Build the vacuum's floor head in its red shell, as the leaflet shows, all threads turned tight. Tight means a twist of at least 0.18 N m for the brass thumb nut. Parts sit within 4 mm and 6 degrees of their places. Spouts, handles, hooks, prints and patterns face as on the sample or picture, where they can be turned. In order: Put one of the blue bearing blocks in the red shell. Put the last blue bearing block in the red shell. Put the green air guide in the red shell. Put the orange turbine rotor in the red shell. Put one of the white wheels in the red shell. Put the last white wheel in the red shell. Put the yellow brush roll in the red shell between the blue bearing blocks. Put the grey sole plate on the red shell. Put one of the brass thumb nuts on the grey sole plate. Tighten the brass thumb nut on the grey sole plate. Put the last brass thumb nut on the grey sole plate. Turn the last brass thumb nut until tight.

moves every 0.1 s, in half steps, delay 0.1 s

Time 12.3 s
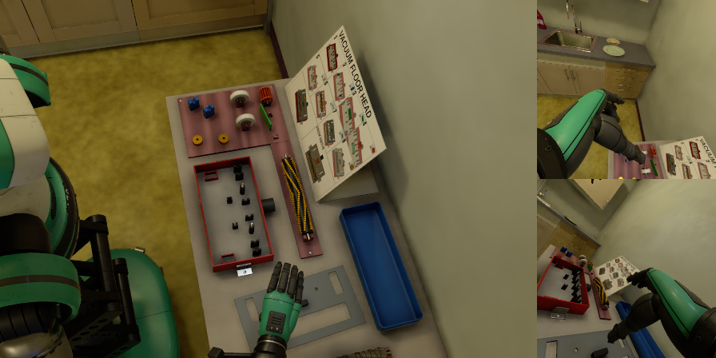C562 R518804345514577563516436575096t515488623i521606624m504606625r487607622l472604602e432789271 L447724492569569521538490408072t515512623i516395624m506456574r490460566l478461560e349719485

L560516484512538517500
L570520481513544519500
L575528479513548521500
L578538481515550520500e567558518
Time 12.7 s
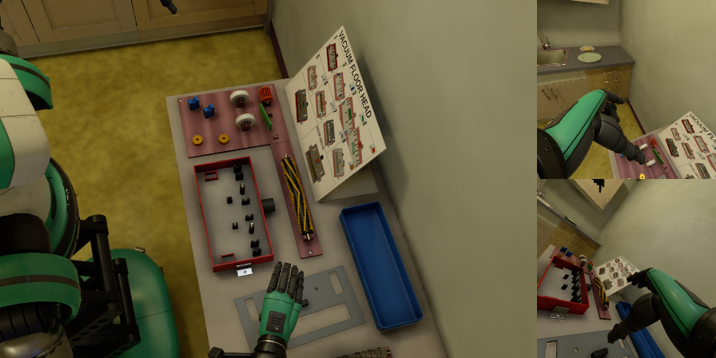C562 R518804345514577563516436575096t515488623i521606624m504606625r487607622l472604602e432789271 L460729488563578507510501401072t515512623i516395624m506456574r490460566l478461560e360725490

L577548483517550520500e564572510
L571558485517550520500e564584502
L566568491517548520500e557594494
R500500500 L559580500517546520500e549602482
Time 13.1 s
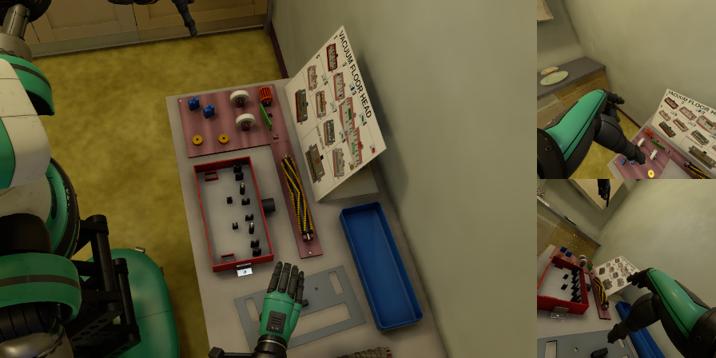C562 R518804345514577563516436575096t515488623i521606624m504606625r487607622l472604602e432789271 L476741483550587495472511405072t515512623i516395624m506456574r490460566l478461560e375741493

L547596508517542520500e540614468
L534604514515536520500e526610458
L521616518516532522500e517606448
L509622520514528523500e506600441
